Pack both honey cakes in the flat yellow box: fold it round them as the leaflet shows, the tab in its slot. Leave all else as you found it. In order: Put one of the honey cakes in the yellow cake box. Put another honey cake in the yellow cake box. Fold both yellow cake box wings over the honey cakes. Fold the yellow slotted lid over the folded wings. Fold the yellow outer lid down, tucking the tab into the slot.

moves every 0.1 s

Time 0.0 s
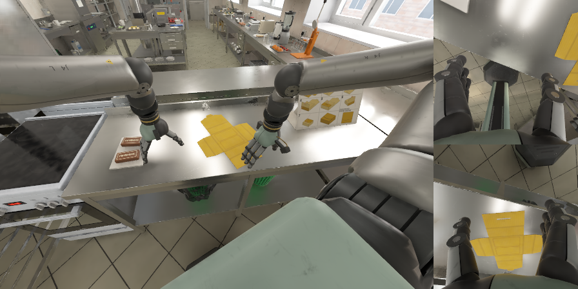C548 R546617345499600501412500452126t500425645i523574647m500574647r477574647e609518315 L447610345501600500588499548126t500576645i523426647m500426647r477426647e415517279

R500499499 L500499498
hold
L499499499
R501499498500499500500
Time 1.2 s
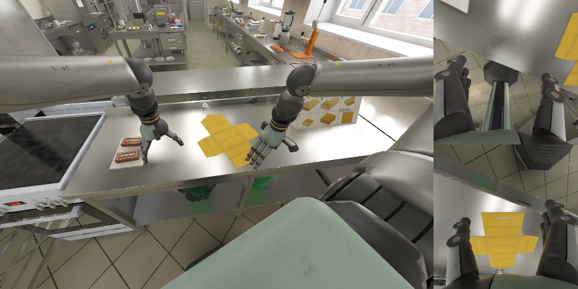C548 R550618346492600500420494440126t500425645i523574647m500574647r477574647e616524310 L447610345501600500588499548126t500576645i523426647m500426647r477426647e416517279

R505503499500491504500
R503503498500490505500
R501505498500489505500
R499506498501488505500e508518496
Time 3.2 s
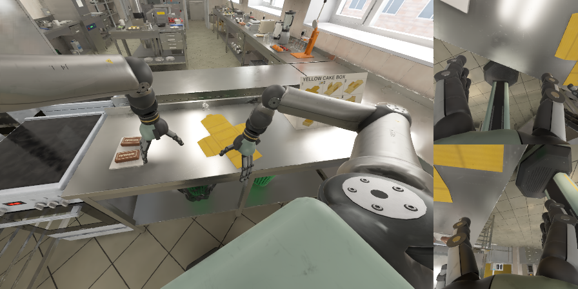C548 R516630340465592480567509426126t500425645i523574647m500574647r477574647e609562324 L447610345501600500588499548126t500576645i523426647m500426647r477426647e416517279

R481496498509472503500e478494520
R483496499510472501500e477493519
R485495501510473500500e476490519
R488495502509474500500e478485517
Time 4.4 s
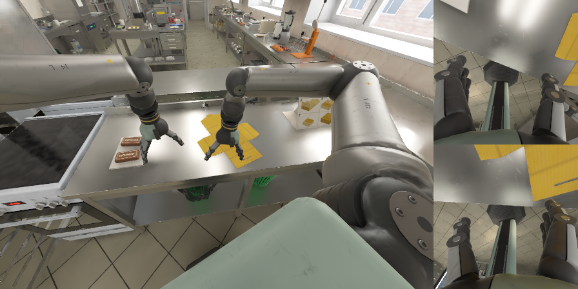C548 R508622348491599492596511526126t500425645i523574647m500574647r477574647e586542340 L447610345501600500588499548126t500576645i523426647m500426647r477426647e416517278

R502492507505487496500e488484503
R503493507505489496500e490486502
R503493506505491497500e490489501
R502494505504493497500e493490501
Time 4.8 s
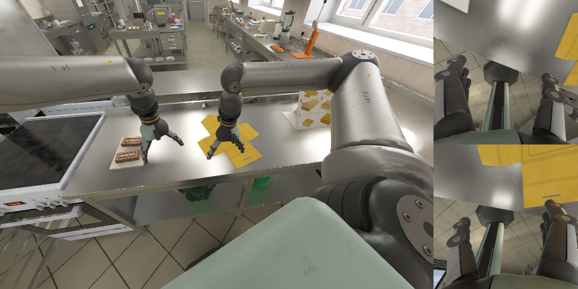C548 R509620352497600498591504542126t500425645i523574647m500574647r477574647e582536341 L447610345501600500588499548126t500576645i523426647m500426647r477426647e416517279

R502495504503494497500e493492501
R502496503502496498500e495493500
R501496501501498499500
hold
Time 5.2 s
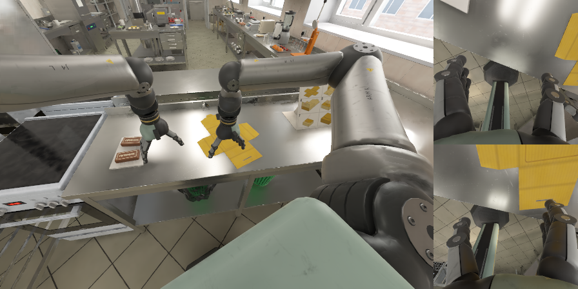C548 R510619353500600500588500547126t500425645i523574647m500574647r477574647e580533341 L447610345501600500588499548126t500576645i523426647m500426647r477426647e416517279

R500499499
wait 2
R499499498500499500500
B502502498
B507508494
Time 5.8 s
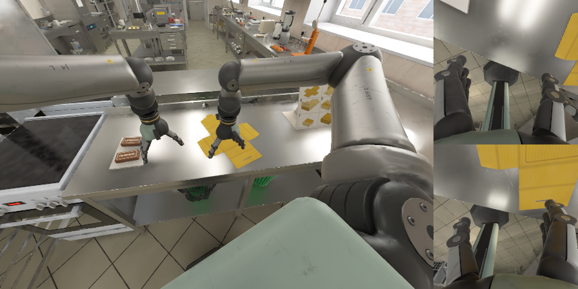C548 R510619353500600500588500548126t500425645i523574647m500574647r477574647e580533341 L447610345501600500588499548126t500576645i523426647m500426647r477426647e416517279

R499499499 B515516487
B523524481
B529530476
B535536470
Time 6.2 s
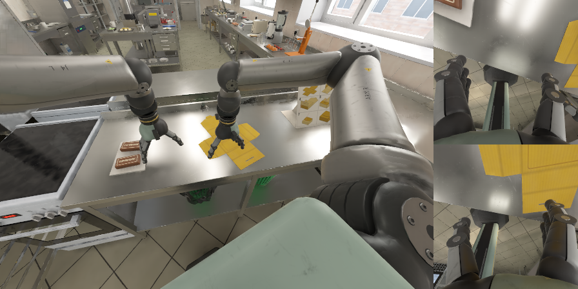C548 R509619354500600500588500548126t500425645i523574647m500574647r477574647e579533341 L446610345501600500588499548126t500576645i523426647m500426647r477426647e415517279

R500499499 B540541466
B543544463
B545546462
B546546462
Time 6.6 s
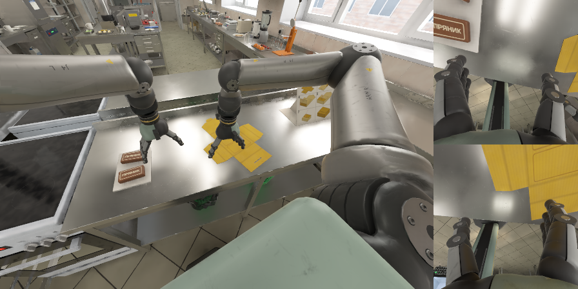C548 R510619354500600500588500548126t500425645i523574647m500574647r477574647e580533341 L447610345501600500588499548126t500576645i523426647m500426647r477426647e416517279

B544544463
B542543464
B538539467
B533534472
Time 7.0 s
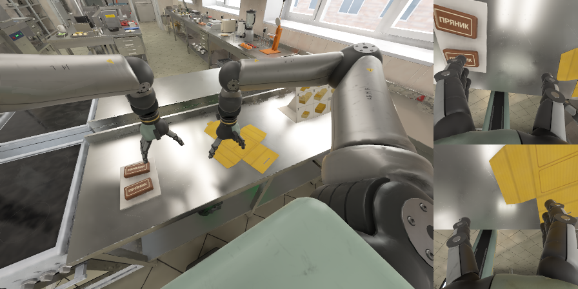C548 R511619353500600500588500548126t500425645i523574647m500574647r477574647e581533340 L448610345501600500588499548126t500576645i523426647m500426647r477426647e417517278

B527528477
B520521483
B511512490
hold
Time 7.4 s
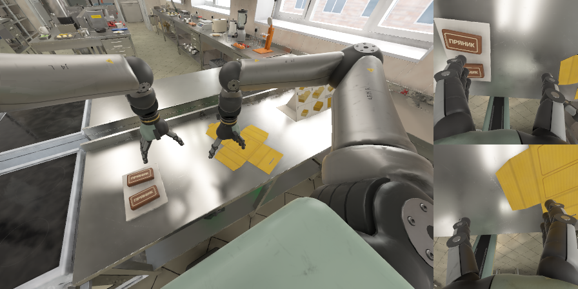C548 R511619353500600500588500548126t500425645i523574647m500574647r477574647e582533340 L448610344501600500588499548126t500576645i523426647m500426647r477426647e417517278

hold
hold
hold
hold
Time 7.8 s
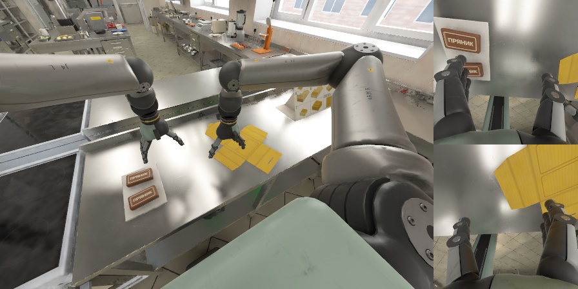C548 R510619354500600500588501548126t500425645i523574647m500574647r477574647e580533341 L447610345501600500588500548126t500576645i523426647m500426647r477426647e415517279

hold
hold
hold
R499499497 L499499497
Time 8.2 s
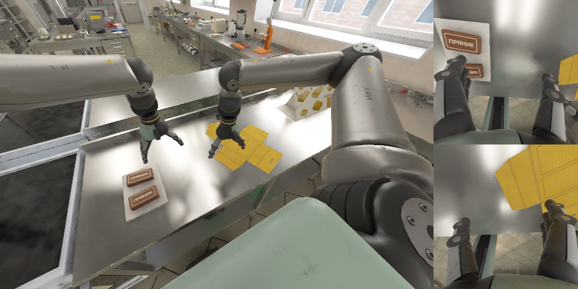C548 R510619353500600500588500548126t500425645i523574647m500574647r477574647e581533341 L447610345501600500588499548126t500576645i523426647m500426647r477426647e416517278

R492500494e490494502 L492500493
R483500490e482487503 L483501489
R474500486e473482503 L475502484
R468501482500499500500e466480503 L469503480500499500500
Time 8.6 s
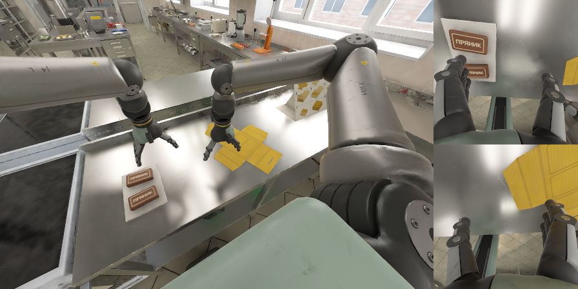C548 R503619350500600500588500548126t500425645i523574647m500574647r477574647e573528341 L440611341501600500588499548126t500576645i523426647m500426647r477426647e409516275

R464501479e461483503 L465503477
R461501477e458488503 L462503474
R457502476500499500500 L458504472500499500500
R454502475 L455505471
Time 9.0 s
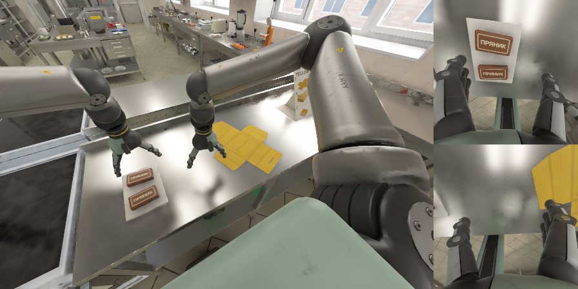C548 R486620341500600500587500549126t500425645i523574647m500574647r477574647e555522343 L424613331501600500587499549126t500576645i523426647m500426647r477426647e395516265

R452503472 L453505470
R451502472 L453504470499499500500
R450502472500499501500 L453504470
R451503473 L454504470500499501500
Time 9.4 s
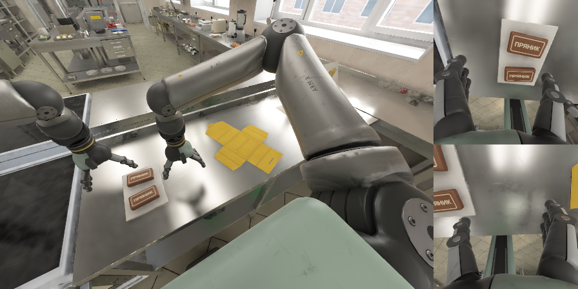C548 R465622329500600500587500550126t500425645i523574647m500574647r477574647e533523342 L403615318501600500587499550126t500576645i523426647m500426647r477426647e382517251

R454503474501499500500 L456504472500499501500
R456502475e452502483 L459504474e485502474
R459502477500499501500e459502482 L464504476500499500500
R464502480500499501500 L468502479e487508479
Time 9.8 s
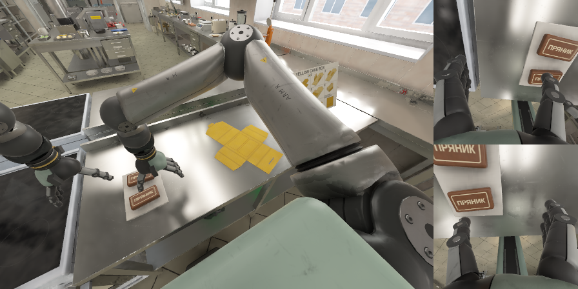C548 R445623318501600500586500551126t500425645i523574647m500574647r477574647e512525335 L385617307501600501586499551126t500576645i523426647m500426647r477426647e374518238

R469501482 L473502482e487513482
R474501486 L479502486e491511488
R483501490 L489501491
R491500494 L498499497
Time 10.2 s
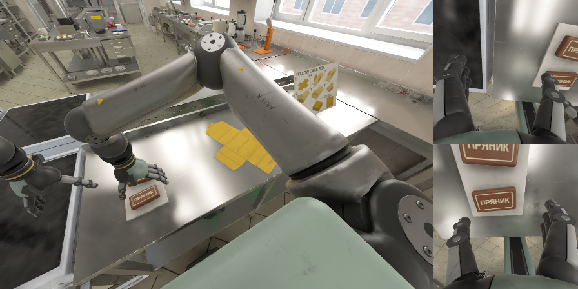C548 R433624312501600500586499551126t500425645i523574647m500574647r477574647e501526328 L375619301501600501586499551126t500576645i523426647m500426647r477426647e370522231

R497499497
hold
hold
R501499499500499500500
